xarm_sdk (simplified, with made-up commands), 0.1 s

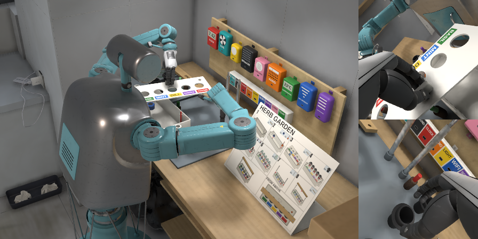R 563 -63 96, 0 0 -100, 97 26 0, 58, tips 15 10 125, 24 83 126, 6 83 125. L 436 231 186, -6 -9 -99, 28 95 -10, 5, tips 17 -37 123, 23 -57 125, 7 -56 125. Base. Camera -426 -1315 1193, 42 71 -57, 86 -50 1
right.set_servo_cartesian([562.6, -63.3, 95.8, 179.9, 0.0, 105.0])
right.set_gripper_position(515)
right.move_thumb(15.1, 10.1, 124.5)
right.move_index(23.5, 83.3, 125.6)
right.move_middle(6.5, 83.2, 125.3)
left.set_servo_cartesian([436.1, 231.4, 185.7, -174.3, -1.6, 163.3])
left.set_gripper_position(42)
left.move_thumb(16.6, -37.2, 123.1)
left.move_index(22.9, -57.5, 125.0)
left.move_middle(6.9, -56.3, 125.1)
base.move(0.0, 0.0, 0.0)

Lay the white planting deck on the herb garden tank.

right.set_servo_cartesian([562.5, -63.3, 95.9, 179.9, 0.0, 105.0])
right.set_gripper_position(516)
right.move_thumb(15.2, 9.9, 124.5)
right.move_index(23.6, 82.7, 125.6)
right.move_middle(6.5, 83.0, 125.3)
left.set_servo_cartesian([432.7, 230.1, 186.8, -174.3, -1.6, 153.9])
left.set_gripper_position(0)
left.move_thumb(23.2, -82.1, 92.5)
left.move_index(18.4, -32.6, 112.1)
left.move_middle(3.7, -31.0, 108.8)
base.move(-0.1, 0.2, 0.0)
